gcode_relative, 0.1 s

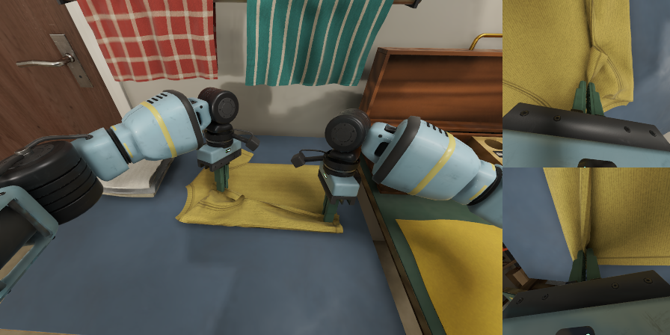R 496 -162 804, -30 0 -95, 95 0 -30, 4. L 572 99 804, -30 0 -95, -82 51 26, 4. Base. Head 3 46. Camera 217 4 1241, 70 4 -72, 5 -100 0

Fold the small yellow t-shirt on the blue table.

T1 G91 G1 X0.0 Y0.0 Z0.0 A0.0 B0.0 C0.0 S6.6
T2 G91 G1 X-1.0 Y0.0 Z1.5 A0.0 B-0.3 C0.3 S1.1
